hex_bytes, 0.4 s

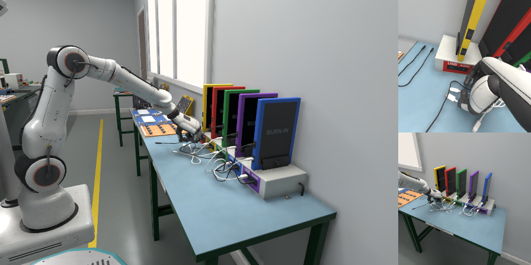R -41 421 1131, -1 96 27, 100 0 2, 3, tips 24 49 154, 25 86 156, 9 61 105, -14 57 94, -30 56 84. Base. Camera 452, 1 30 95, 100 -2 0

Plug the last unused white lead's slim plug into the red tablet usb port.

7AE7F89618087ED801FFF7FB80580A7FB7E88028017FE8048017FE7FF8027FF7FE800800800
